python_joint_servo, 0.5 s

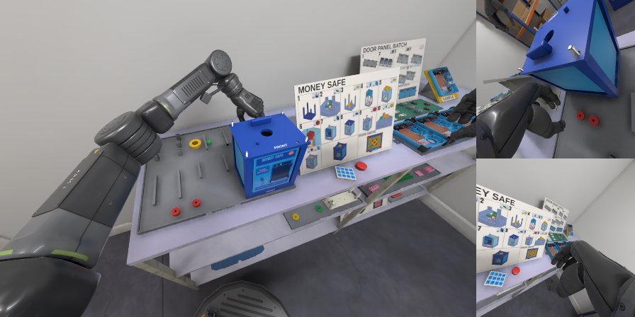R joints 131 71 -92 119 65 -89 64, 498 -352 274, 25 -8 -97, 91 -33 26, 30, tips 15 24 124, 21 69 126, 4 69 125, -12 70 122, -28 72 109. L joints 96 18 -68 49 108 -85 -80, 635 76 123, 20 -6 -98, 30 95 0, 32, tips 15 -23 125, 24 -70 125, 6 -70 125, -10 -40 66, -22 -39 59. Torso joints 189. Base. Head 12 38. Camera 155 16 472, 67 16 -73, 20 -98 -3
right.servo_j([2.288, 1.237, -1.600, 2.079, 1.141, -1.547, 1.121])
right.gripper.move(0.030)
right.move_thumb(0.015, 0.024, 0.124)
right.move_index(0.021, 0.069, 0.126)
right.move_middle(0.004, 0.069, 0.125)
right.move_ring(-0.012, 0.070, 0.122)
right.move_little(-0.028, 0.072, 0.109)
left.servo_j([1.672, 0.317, -1.186, 0.858, 1.879, -1.485, -1.400])
left.gripper.move(0.032)
left.move_thumb(0.015, -0.023, 0.125)
left.move_index(0.024, -0.070, 0.125)
left.move_middle(0.006, -0.070, 0.125)
left.move_ring(-0.010, -0.040, 0.066)
left.move_little(-0.022, -0.039, 0.059)
torso.move(0.189)
base.move(0.000, 0.000, 0.000)
head.move(0.202, 0.663)

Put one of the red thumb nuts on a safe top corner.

right.servo_j([2.290, 1.238, -1.599, 2.079, 1.143, -1.548, 1.120])
right.move_index(0.021, 0.070, 0.126)
left.servo_j([1.573, 0.331, -1.194, 0.888, 1.848, -1.408, -1.442])
left.move_thumb(0.015, -0.024, 0.125)
left.move_index(0.023, -0.070, 0.125)
left.move_ring(-0.010, -0.041, 0.066)
left.move_little(-0.021, -0.039, 0.059)
